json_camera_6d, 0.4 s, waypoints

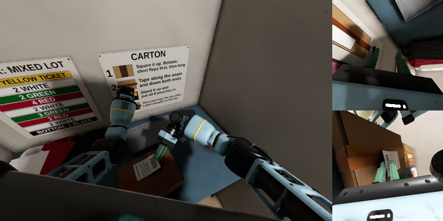R -40 223 527, -48 85 -21, -49 -46 -75, 12. L -309 11 745, -46 52 72, -39 61 -69, 46. Base. Head 9 41. Camera 649, 0 -75 -66
{"right": {"position": [-0.040, 0.223, 0.527], "rotation": [0.731, 0.256, -0.633, -0.486, -0.457, -0.745], "gripper": 0.012}, "left": {"position": [-0.309, 0.011, 0.745], "rotation": [0.797, 0.599, 0.077, -0.389, 0.607, -0.693], "gripper": 0.046}, "base": [0.000, 0.000, 0.000], "head": [0.149, 0.721]}

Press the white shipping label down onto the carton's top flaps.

{"right": {"position": [-0.019, 0.206, 0.528], "rotation": [0.706, 0.234, -0.669, -0.566, -0.381, -0.731], "gripper": 0.012}, "left": {"position": [-0.308, 0.011, 0.745], "rotation": [0.797, 0.599, 0.077, -0.390, 0.607, -0.693], "gripper": 0.046}, "base": [0.000, 0.000, 0.000], "head": [0.152, 0.723]}
